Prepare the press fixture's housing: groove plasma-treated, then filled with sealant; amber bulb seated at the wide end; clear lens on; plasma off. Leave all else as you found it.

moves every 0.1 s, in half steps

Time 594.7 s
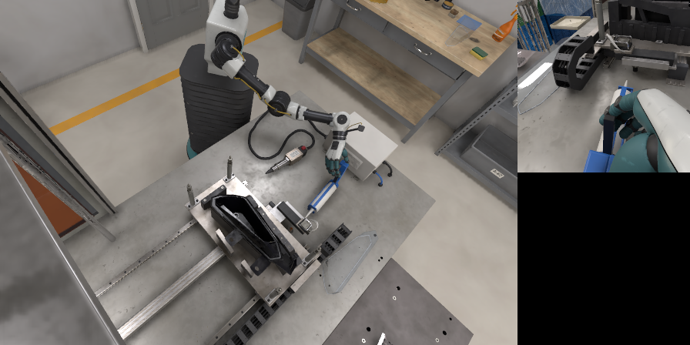C559 R624759414547575454431500428062t514509625i521586626m504586625r487584621l472585609e551742493

R496498502
Rt507517499m499489498
hold
hold
R479498512504498502500
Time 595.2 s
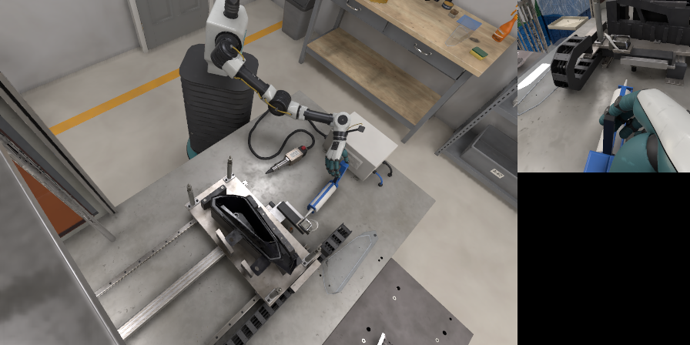C559 R624760414547576454430500429063t514509625i521586626m504586625r487584621l472585609e551741493

R462500523508492503500
R449504534504494500500
R450504538500498496500
R454508540
R456510540
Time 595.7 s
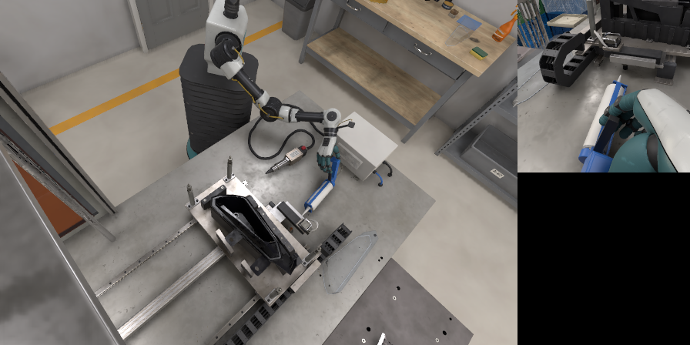C559 R615761421548576456433500426063t516508625i521586625m504586625r487584621l472585609e542755494

R458514538508500505500
R461518537513502511500
R465520535517502516500
R469526533516502518500
R471532534515502515500
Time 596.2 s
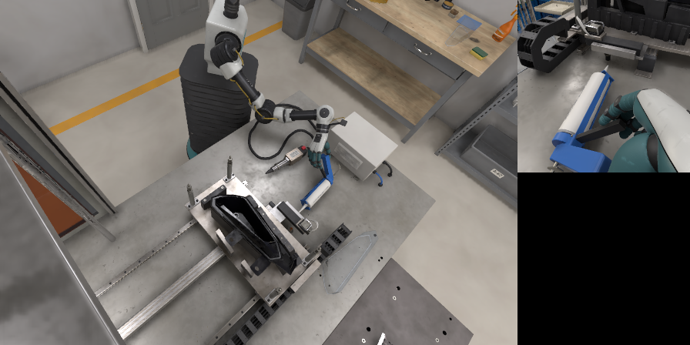C559 R606767429542583463433500425062t517509625i521585625m503587626r487584621l472585609e537762497

R475536530511502511500t502517499i499494500
R477540528511502509500
R484542527511502509500
R488546525513502511500
R492546523515502513500t500516499m501488498
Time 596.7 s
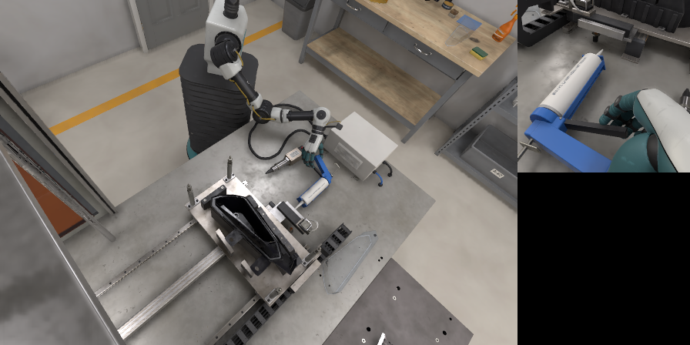C559 R601778436533589470433500426062t518509625i521586625m503586625r487584621l472585609e534766500

R495528516t499521497i499488499m501484497r501496500l500495500
R497508508506500505500
hold
Rt497521497i500490500m501487498l500499500
hold
R498498504t496522498r500496500
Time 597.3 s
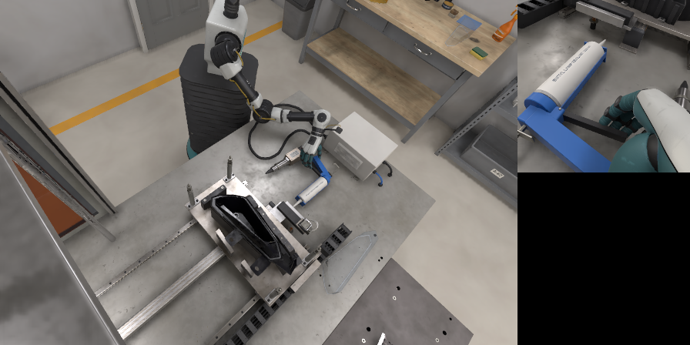C559 R600782438529592474432501426059t518509625i521584625m504583626r488583622l472580609e534766500

R498502504
R498508502t495522498
R500508502
R500510502
R500510502
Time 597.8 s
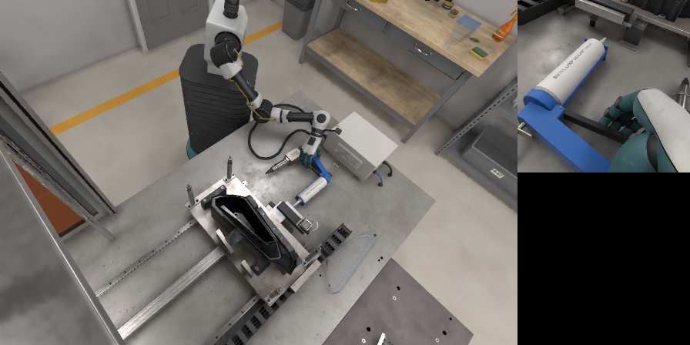C559 R600784438529592474432501427059t517509625i520583625m503583626r487582622l472580609e534766500

R500510502
R500510500t495522497i501491500r501496499
R498496502
hold
hold
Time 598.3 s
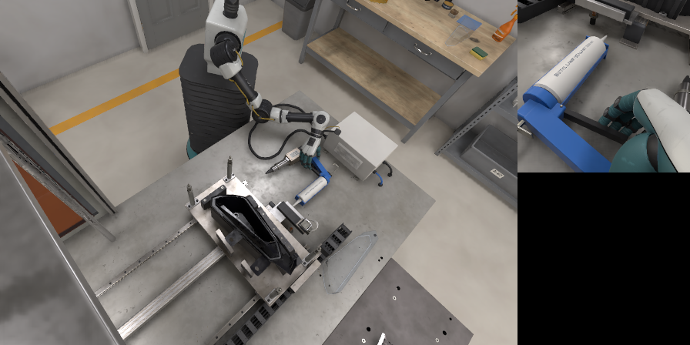C559 R600785438529592474432501427059t516509625i521583626m503582626r488582622l472580609e534766500

R500496502
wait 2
Rt496515499i500495500m501492499r500498500
Rt499503500i500499500m500498500r500499500
Rt500498500i500501500m500501500r500502500l500502500
Rt500497500i500503500m500503500r500503500l500504500
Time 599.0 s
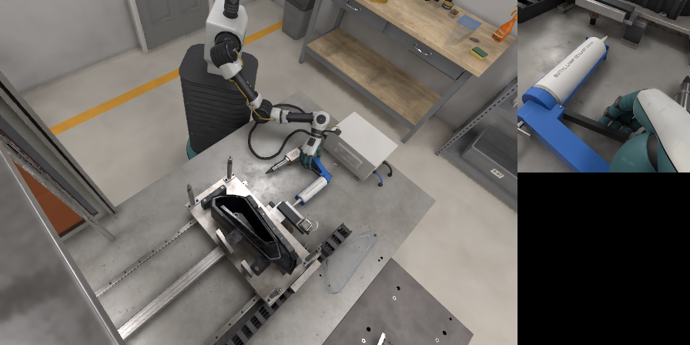C559 R600785438529592474432501427066t517504625i521585626m503585626r488585622l472581609e534766500

R500496502t499497500i500506500m500507500r500507500l500506500
Rt498487499i500519499m501517499r500518500l500520494
Rt498484498i500514500m501519499r500519499
Rt499491499i500506500m501511499r500511499l500512495
Ri500501500m500502500r500502500
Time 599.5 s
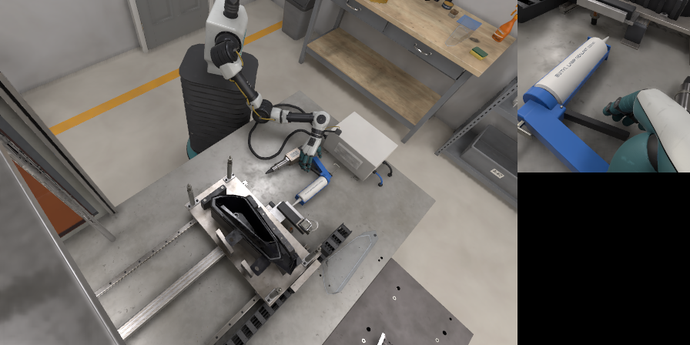C559 R600785438529592474432501426096t515488623i521602625m504605625r488605621l472602604e534766500

Rt500502501
Rr500499500
Rr500499500
hold
hold
R498452502
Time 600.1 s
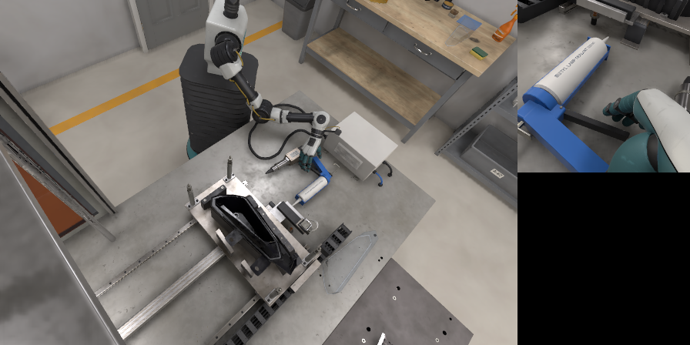C559 R600785438529592474432501426096t515491624i521602625m504604625r488604622l472602603e534766500

R498410500500498500500
R497380492498492502500
R494390481498486504500
R493400465497476506500
R490408453497466508500
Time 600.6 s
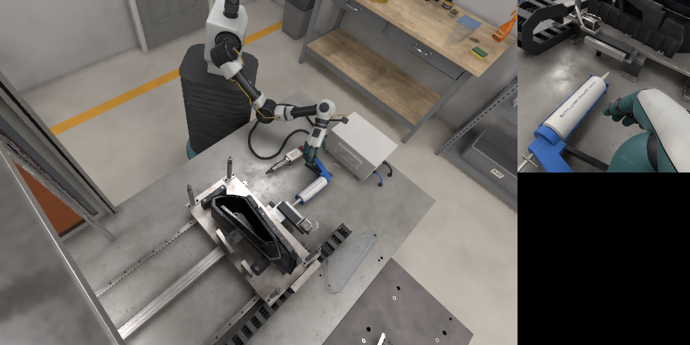C559 R599761433529593477441498419096t515490624i521602625m504604625r488604622l472602603e538760495

R487414445497460510500
R485414440495460510500
R486414436495460510500
R484414434493460509500
R482416432493460509500
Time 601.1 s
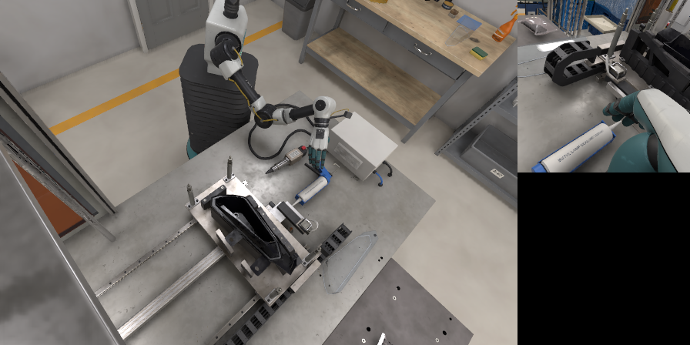C559 R596742418528594483472491404096t515490624i521602625m504604625r488604622l472602603e536752480

R480416430493460507500
R478416430493460507500
R476418430493462507500
R476418428491462507500
R476420428491460505500
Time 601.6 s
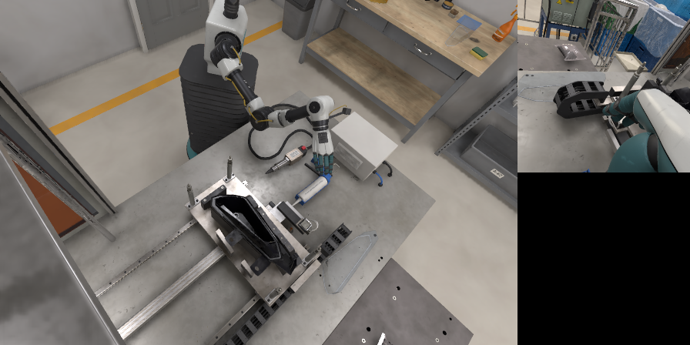C559 R591723400526596487505485401096t515490624i521602625m504604625r488604622l472602603e531739465

R472422427491460505500
R470424429492460503500
R470424429490460501500
R468424431490460499500
R466428433488462497500
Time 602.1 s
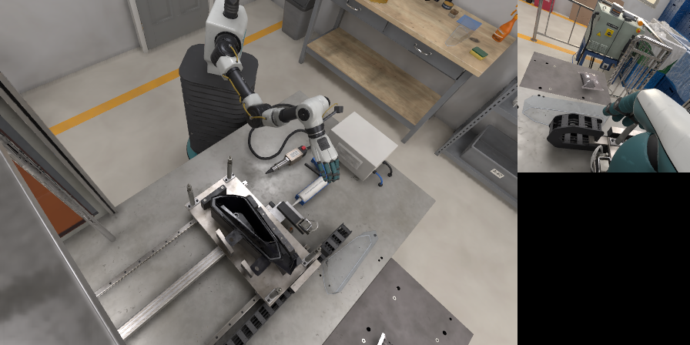C559 R585706382528595490538479410096t515490624i521602625m504604625r488604622l472602603e525723455

R466430435486462495500
R466432435485462493500
R467436439487466491500
R477456462491478493500
hold
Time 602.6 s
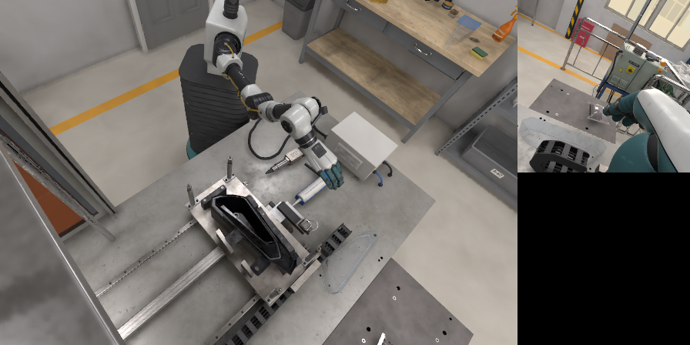C559 R578693369535593490557470424096t515490624i521602625m504604625r488604622l472602603e523704451

hold
R502498504
hold
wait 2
Rm500499500
Rt500499500i498502499m500483498r500492501l500499501
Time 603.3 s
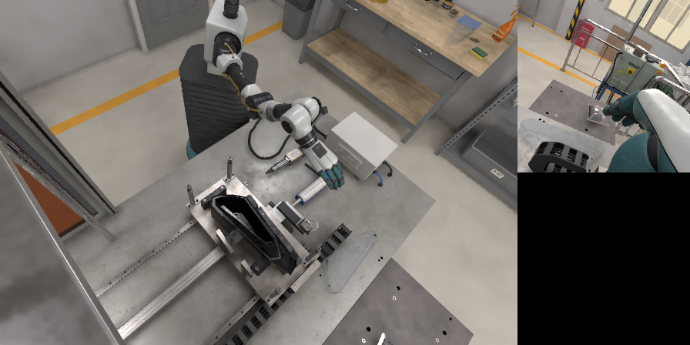C559 R579693369536593489558469425096t515490624i521602625m504603625r488604622l472602603e523704451

Rt500498500i496502499m500456485r500463495l501481506
Rt500498499i495503498m502446461r501444473l505450498
Rm502463455r502450449l507440471
Rm502485467r500474456l505461452
Rt500499500r501494477l501488463
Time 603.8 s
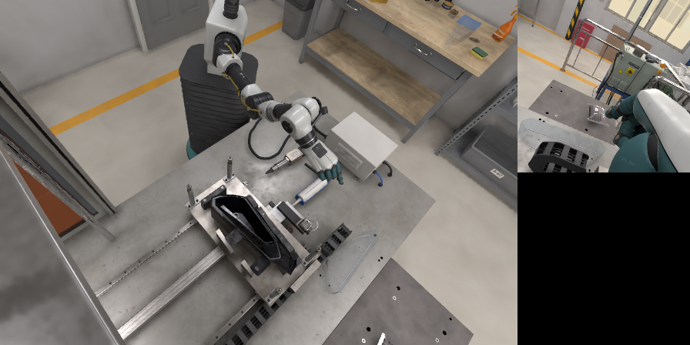C559 R579693369536593489558469425070t515488623i516601625m506545579r489540576l479538578e523704451

Rm500499495l500500485
Rr501500498l501500498
Rr501500498l501500498
Rr500500498 B498496494
Rr500500498 B493489482
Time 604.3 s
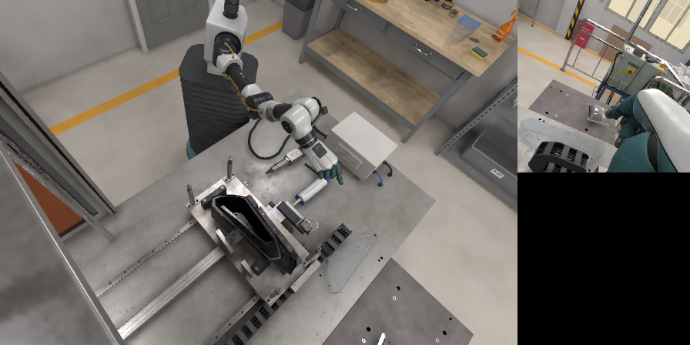C559 R578693368535593489558469424070t515488623i516601625m506544574r490539569l479538561e522704450

Rr500500498l500500499 B487481469
B485477463
Rl500501499 B486478465
Rr500501499 B490485476
hold
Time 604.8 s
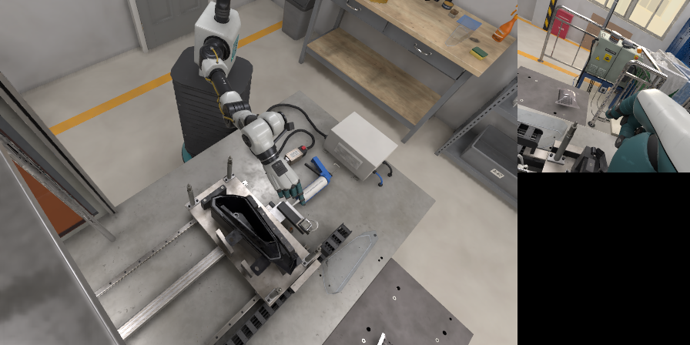C559 R547693350535593486549469419070t515488623i516601625m506544574r490539567l479539560e501704438

hold
hold
hold
hold
hold
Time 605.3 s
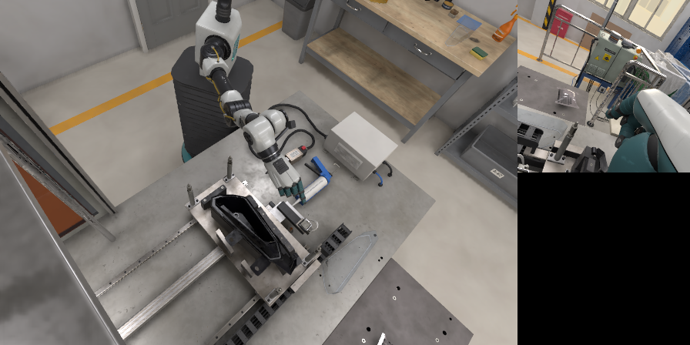C559 R547693350534593485549469418070t515488623i516601625m506544574r490540566l479539560e500704438

hold
hold
hold
hold
hold
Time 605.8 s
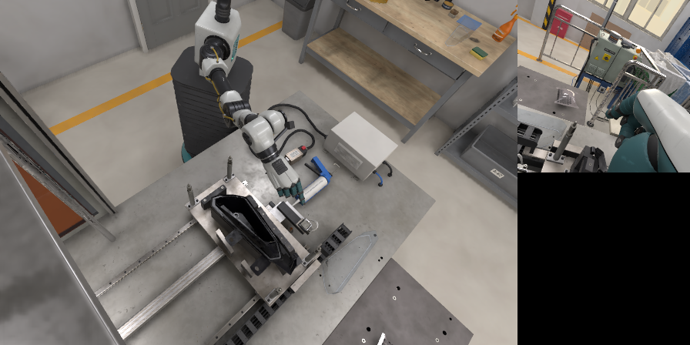C559 R547693350534593485549469418070t515488623i516601625m506544574r490540566l479539560e500704438

R498500504
R498510504e500512498
R500528504e502530496
R502548504500500502500e505552494
R502558504e501566490
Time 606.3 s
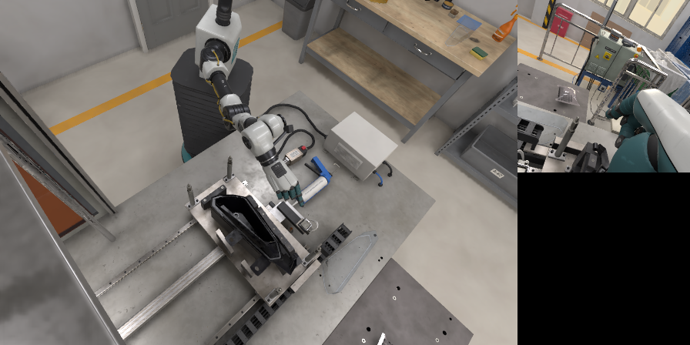C559 R547698350534593485549469418070t515488623i516601625m506544574r490540566l479539560e501709438

R500562504e495572488
R498556504e495568488
R498546504e501558490
R495542506e501556490
R495544506e501556490
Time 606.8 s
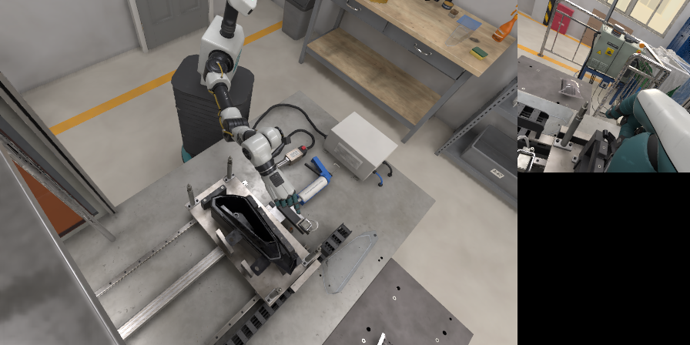C559 R547712350533593485549469418070t515488623i516601625m506544574r490540566l479539560e500726435

R495542506e501556490
R496534504e507548493
R493518505500500498500e513534493
R493502505e510516497
Re506502499
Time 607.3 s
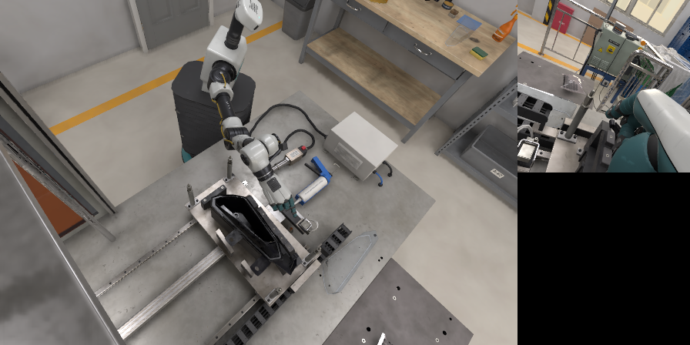C559 R547720350534593485549469418070t515488623i516601625m506544574r490540566l479539560e501737433

hold
R498500504500500500500
hold
R500500504
R508520503501494506500t500512501i500489500
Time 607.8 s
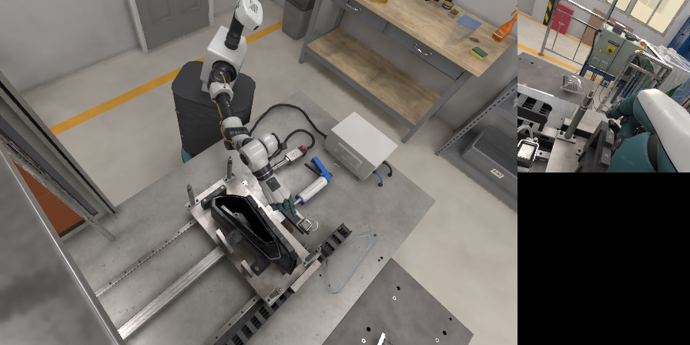C559 R546720350534593485549469418070t515488623i516601625m506544574r490540566l479539560e501737433

R522558498509484515500
R535590493512476521500t500514501i500490500
R541604492512476521500t499512500i499490499
R535600493509482517500t499513500i499488500
R527594494505488510500t500512500i500488500
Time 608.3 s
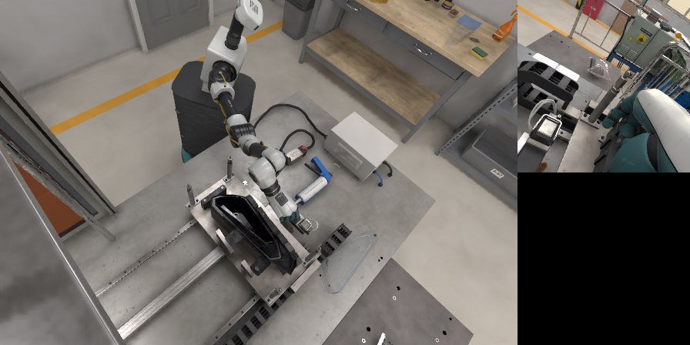C559 R553737349523597496563482425043t515506624i515585625m506544574r490540566l479539560e508733435

R521588494501494506500t500511500i500488500
R519588494t500510500i500488500
R514570497t500509500i500495500
R506536501t500509500i500495500
Rt501503499i501493499r500500499l500500499
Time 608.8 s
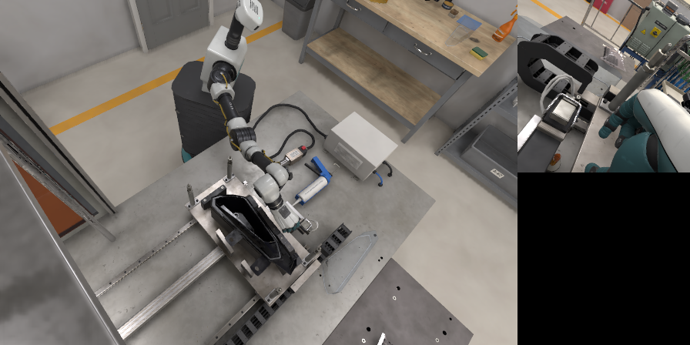C559 R558758346519598499567486427018t515524625i515570626m506543574r490540566l479539560e508740436

Rt500503500i500497500l500499500
R497496508500500500500t500506499i500494499
Rt500502500i499501500
R499502508r500500501
R499506508
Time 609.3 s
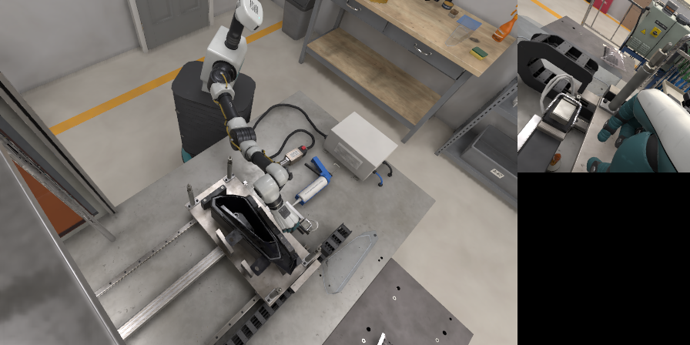C559 R558758346520598499567486427011t515528624i515565625m506543574r490540566l479539560e508740436

R501508508500500498500
R501508506l500501500
R501508506
R501510506
R501510508502500500500
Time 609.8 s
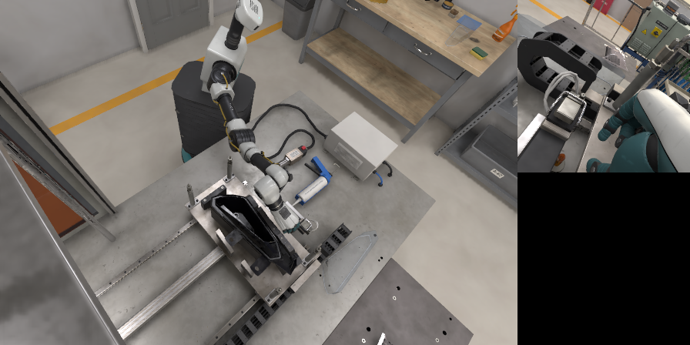C559 R559760347520598499567486427012t515528624i515566625m506544574r490540566l478539560e507743436

R501508508
R501508508
R501508508500500498500
R501508506
R501508506
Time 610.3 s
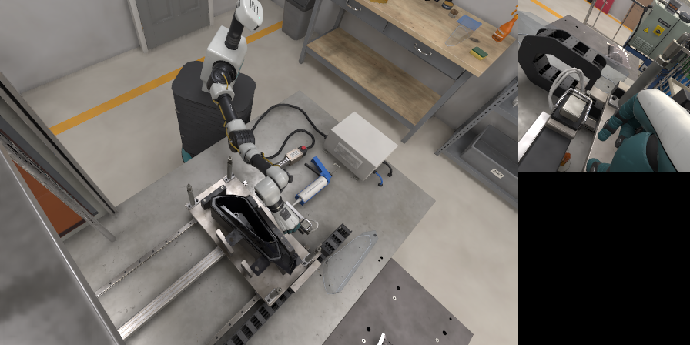C559 R560764347521598501567486427012t515528624i515566625m506544574r490540566l478539560e507744436

R501510506
R501510508
R501508508500500498500
R501508508
R501508506
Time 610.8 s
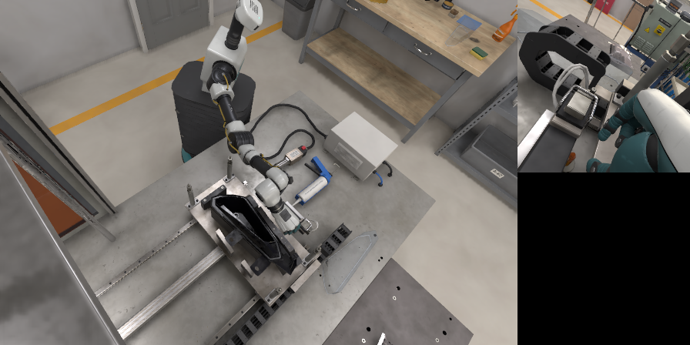C559 R561767347522598501567486427012t515528624i515566625m506544574r490540566l478539560e506747436

R499508506502500500500
R501508508
R501508508
R501508508500500498500
hold
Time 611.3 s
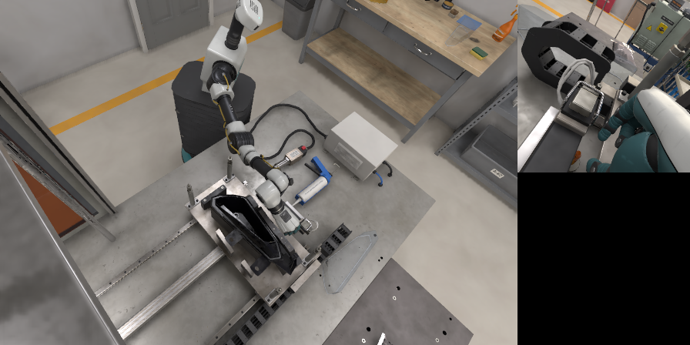C559 R562770348522598502567487427012t515528624i515566625m506544574r490540566l478539560e506748436

hold
hold
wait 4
R495496508
hold
hold
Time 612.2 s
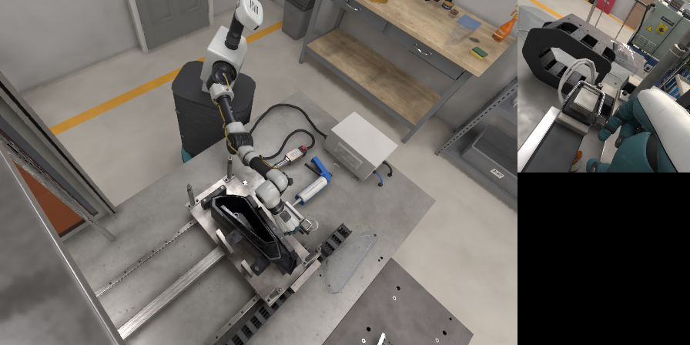C559 R562770348522597502567486427012t515528624i515566625m506544574r490540566l478539560e505749436

R497496506
hold
R499498506
R499502506
R501506506
R501506506
R503506506
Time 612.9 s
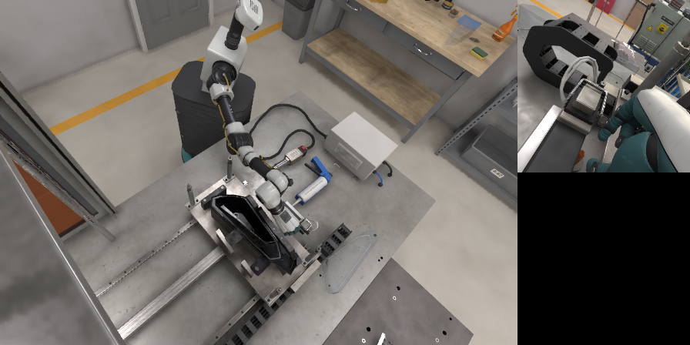C559 R563771348522597502567486427012t515528624i515566625m506544574r490540566l478539560e505749436

R503508506
R503508506
R501508506
R501508508498500500500
R501508508
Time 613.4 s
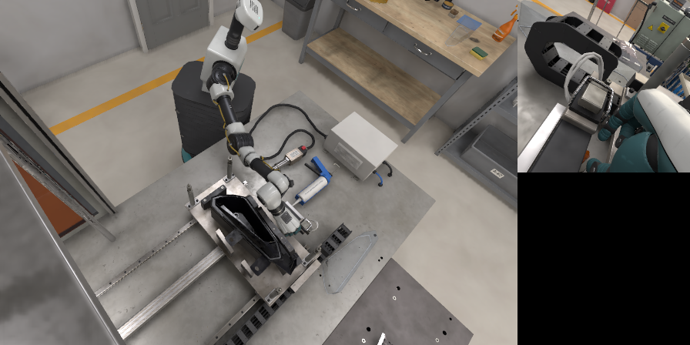C559 R564774348522597502567486427012t515528624i515566625m506544574r490540566l478539560e506751436

R501508506
R501506506
R501508508
R501508508
R499508506
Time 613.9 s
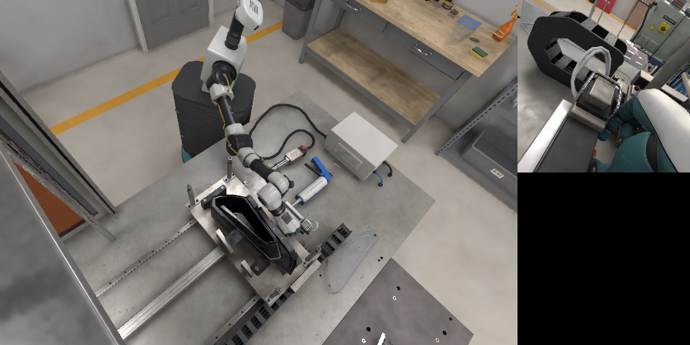C559 R565777349522597501567486427012t515528624i515566625m506544574r490540566l478539560e505753437

R499508506
R497510508
R499508508
R497506506
hold
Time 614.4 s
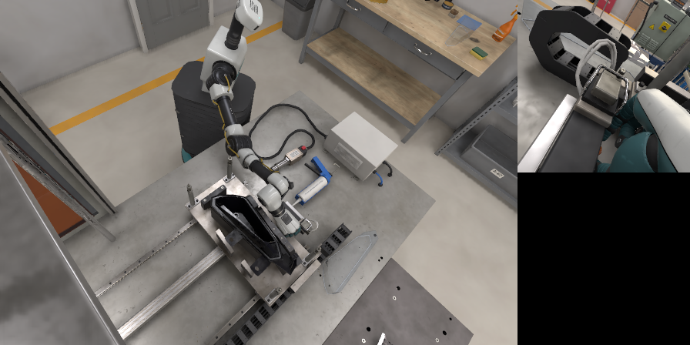C559 R565780349522597501567486427012t515528624i515566625m506544574r490540566l478539560e504754437

hold
R497496506
hold
Rt500502500i500497500
Rt500504500i500496500
Ri500496500
Rt500504500i500496500
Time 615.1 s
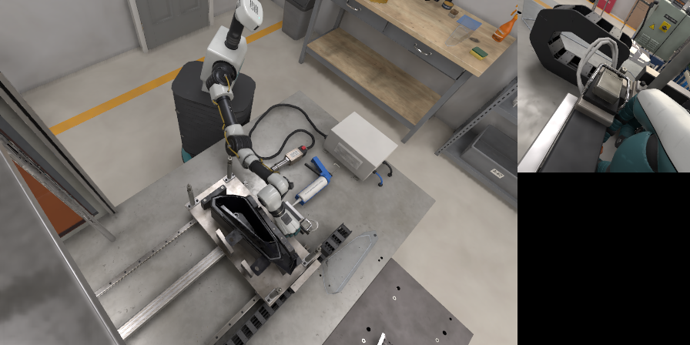C559 R565780349522597501567486427007t515531624i515562625m506543574r490540566l478539560e504755437

Rt500503500i501496500
Rt500503500i501495500
Rt500503500i501495500
Rt500503500i500495500
Rt500501499i500498499
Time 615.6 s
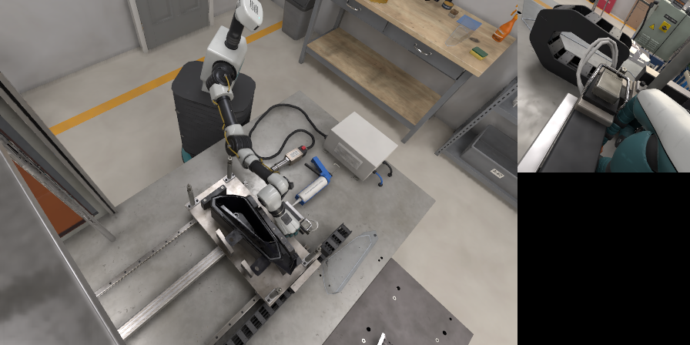C559 R565780349522597501567486427002t515534624i516557626m506544574r490540566l478539560e504755437

Rt500505498i500494497m500500499r500500498l501500499
Rt501510497i502491496m500500497r500500497l501500497
Rt501512497i502491497
Rm500500497r500500497l501500497
Rt501510497m500500497r500500497
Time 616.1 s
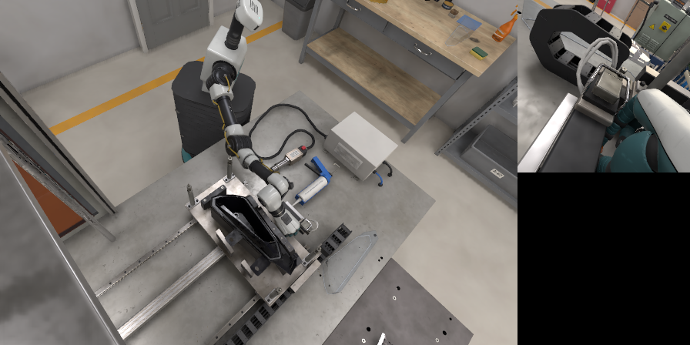C559 R565780349522597501567486427000t515535624i517556625m506544571r490540564l479539557e504755437

Ri501490496m500500497r500500497l500500498
Rm500500497r500500497l500500498
hold
Ri501491497m500500497r500500497l500501498
hold
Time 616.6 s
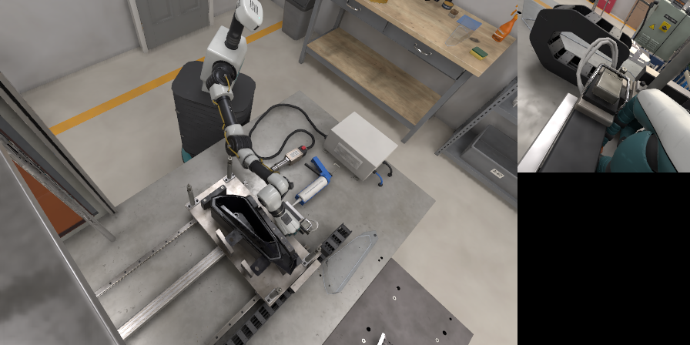C559 R565780349522597501567486427000t515535624i516556625m506544567r491540559l479540554e504755437

R495490506500498502500m500500497r499501498l500501498
R496486504
R494484503m500501498r500501499l500501499
R494484501
R492482501r500502499l500501499
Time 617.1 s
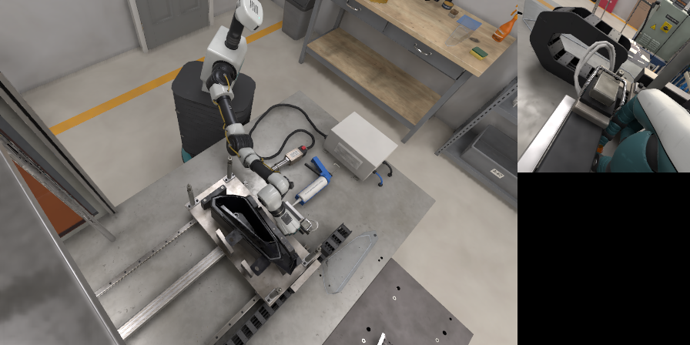C559 R565778349521598502567486427000t515535624i516556625m506545563r490541557l478541552e506753437

R492480501
R492482503
R492482501
R494480501
R496478504
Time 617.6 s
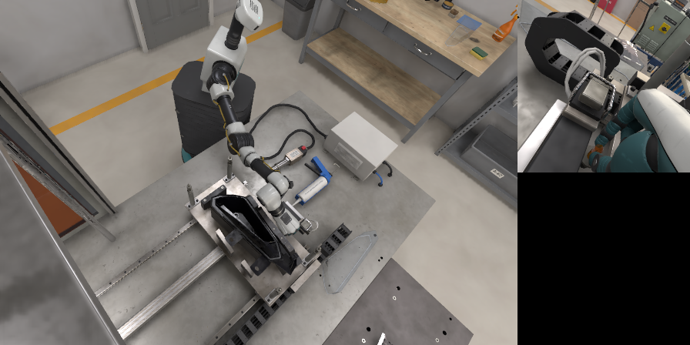C559 R564775348522598502567486427001t515535624i516556625m506545563r490542556l478542551e507749436

R495474506
R495472506
R497470506
R497472506
R497470506
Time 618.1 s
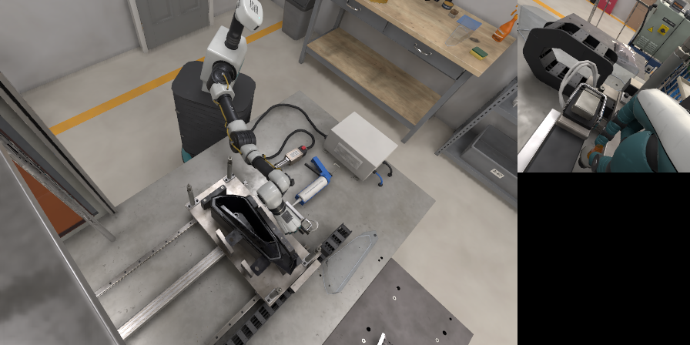C559 R564770348521598502567486427001t515535624i516556625m506545563r490542556l478542551e508745436

R495470506
R495470508
R497474508
hold
hold
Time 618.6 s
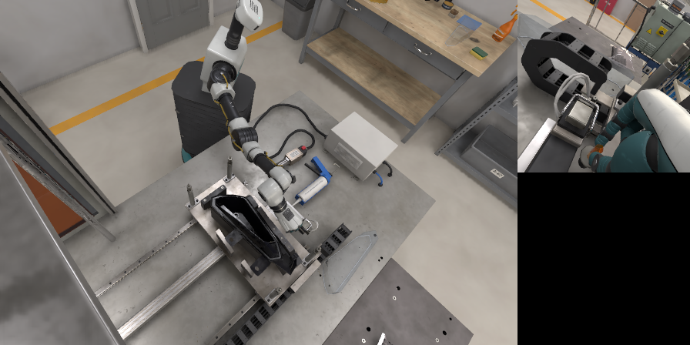C559 R564764348521598502567486427001t515535624i516556625m506545563r490542556l478542551e510741437

hold
hold
R495500506
R494504503
R490504501498502502500
R490500501496502504500
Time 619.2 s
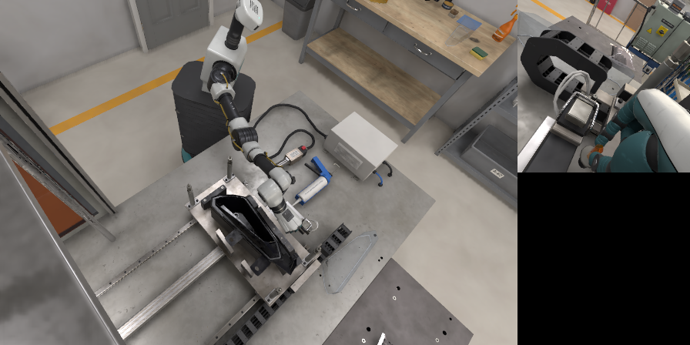C559 R563765347521598501567487427001t515535624i516556625m506545563r490542556l478542551e510741437

R494498503491502509500
R497496506489502511500
R499496510487502513500
R499496510487502515500
R499496510487502515500
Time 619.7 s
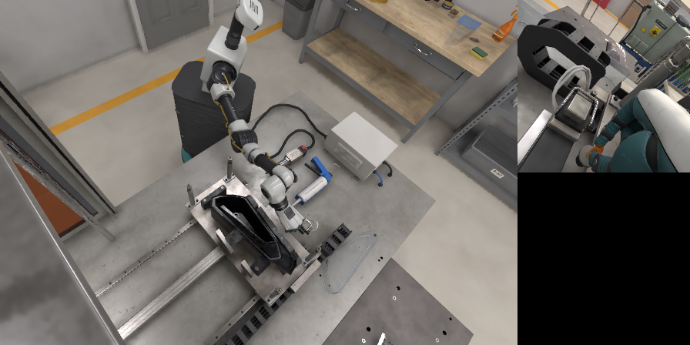C559 R562766347512599492567486427001t515535624i516556625m506545563r490542556l478542551e510746437

R501494508487502515500
R499496508487504515500
R499496506487504513500
R499498508487502513500
R499496506485502515500
